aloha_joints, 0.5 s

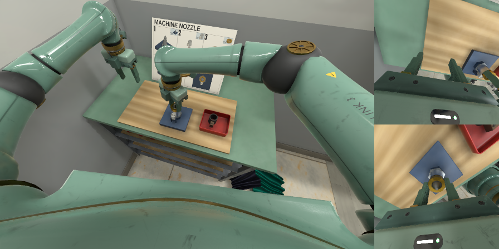R joints 94 -8 -103 68 120 -92 144, 463 96 112, -1 0 -100, -65 -76 1, 38. L joints 75 43 -59 80 115 -126 65, 558 310 164, 0 0 -100, -19 -98 0, 64. Torso joints 328. Base. Camera 135 7 547, 48 5 -87, 11 -99 0
[1.303, 0.743, -1.038, 1.397, 2.012, -2.194, 1.129, 0.59, 1.644, -0.142, -1.804, 1.190, 2.088, -1.608, 2.514, 0.35, 0.328, 0.000, 0.000, 0.000]

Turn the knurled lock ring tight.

[1.304, 0.743, -1.038, 1.397, 2.012, -2.194, 1.130, 0.59, 1.572, -0.133, -1.702, 1.187, 2.022, -1.715, 1.830, 0.47, 0.328, 0.000, 0.000, 0.000]
